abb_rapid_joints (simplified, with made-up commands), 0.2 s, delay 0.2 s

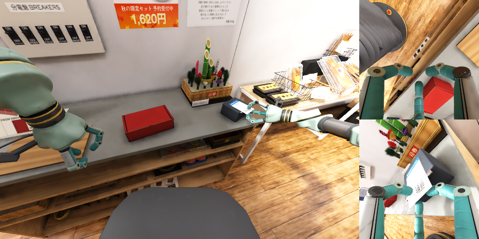R joints 87 61 -113 67 -6 47 -116, 650 -375 69, 64 69 -34, -23 -25 -94, 30, tips 0 -23 133, 20 11 132, -20 11 132. L joints 102 63 -72 139 -115 131 114, 313 273 175, 5 1 -100, 13 99 2, 30, tips 0 23 133, 20 -11 133, -20 -12 133. Torso joints 256. Base. Head 0 42. Camera 109 -1 499, 74 0 -67, 0 -100 0
T_ROB_R: MoveAbsJ [87.2,61.3,-113.0,66.5,-6.0,47.3,-116.2], v10, fine, tool0;
T_ROB_R: g_MoveTo 29.6;
T_ROB_R: Set_thumb [0.0,-22.9,132.7];
T_ROB_R: Set_index [19.7,11.3,132.1];
T_ROB_R: Set_middle [-19.7,11.3,132.5];
T_ROB_L: MoveAbsJ [102.3,62.9,-71.9,139.0,-114.8,131.4,114.2], v10, fine, tool0;
T_ROB_L: g_MoveTo 29.5;
T_ROB_L: Set_thumb [0.0,22.7,132.7];
T_ROB_L: Set_index [19.8,-11.2,132.6];
T_ROB_L: Set_middle [-19.6,-11.6,132.7];
Set_torso [256.2];
Set_base [0.0,0.0,0.0];
Set_head [-0.1,41.9];

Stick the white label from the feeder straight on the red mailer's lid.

T_ROB_R: MoveAbsJ [88.0,61.1,-114.2,66.5,-5.1,47.2,-116.6], v30, fine, tool0;
T_ROB_R: g_MoveTo 24.5;
T_ROB_R: Set_thumb [0.0,-17.9,132.7];
T_ROB_R: Set_index [16.7,9.3,133.1];
T_ROB_R: Set_middle [-15.7,9.3,132.5];
T_ROB_L: MoveAbsJ [102.5,62.9,-71.9,138.9,-114.7,131.5,114.1], v10, fine, tool0;
T_ROB_L: g_MoveTo 29.7;
T_ROB_L: Set_thumb [0.0,22.8,132.7];
T_ROB_L: Set_index [19.9,-11.0,132.9];
T_ROB_L: Set_middle [-19.8,-11.8,132.9];
Set_torso [255.4];
Set_base [0.1,0.0,0.0];
